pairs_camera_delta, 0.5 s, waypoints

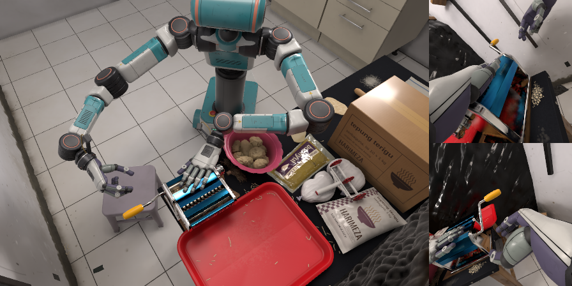R -282 126 951, 90 16 40, 8 85 -52, 41, tips 15 20 122, 24 76 123, 6 76 123, -8 32 78, -18 32 70. L -64 129 1018, -20 85 48, 43 -37 82, 26, tips 55 -104 74, 27 -140 92, 4 -150 96, -18 -142 92, -39 -120 81. Camera 976, 0 -56 -83

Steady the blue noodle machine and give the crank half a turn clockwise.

R: position x=-1 y=+3 z=+1 rotation rx=+0.4 ry=+0.1 rz=-0.1 grip=+36 thumb thumb_x=+0 thumb_y=-24 thumb_z=+1 index index_x=-2 index_y=+23 index_z=-3 middle middle_x=-1 middle_y=+20 middle_z=+1 ring ring_x=-4 ring_y=+23 ring_z=+36 little little_x=-4 little_y=+14 little_z=+26 | L: position x=+2 y=+15 z=+26 rotation rx=+6.4 ry=+0.7 rz=-0.6 grip=-14 thumb thumb_x=+0 thumb_y=+0 thumb_z=+1 index index_x=+0 index_y=-1 index_z=-1 middle middle_x=+6 middle_y=+28 middle_z=+23 ring ring_x=+0 ring_y=+1 ring_z=+1 little little_x=-3 little_y=+15 little_z=+13
